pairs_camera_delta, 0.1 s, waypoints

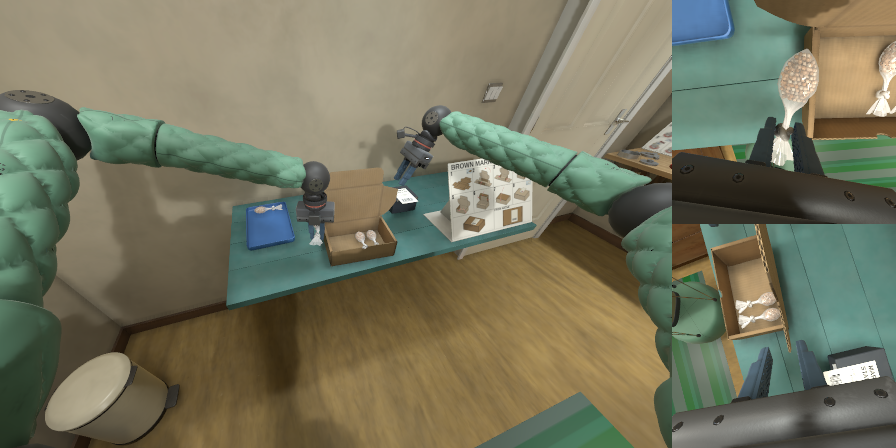R 230 -160 801, -40 76 50, -22 -61 76, 31. L -62 37 737, -1 78 63, 100 3 -2, 21. Base. Head 4 39. Camera 616, 0 -77 -63

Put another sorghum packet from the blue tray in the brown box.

R: position x=+0 y=+0 z=+0 rotation rx=+0.0 ry=+0.3 rz=+0.2 | L: position x=+73 y=-9 z=+15 rotation rx=+0.4 ry=-6.7 rz=-6.0 grip=-12 | base forward=+0 left=+0 turn_left=+0.0 | head pan=-0.2 tilt=+0.0
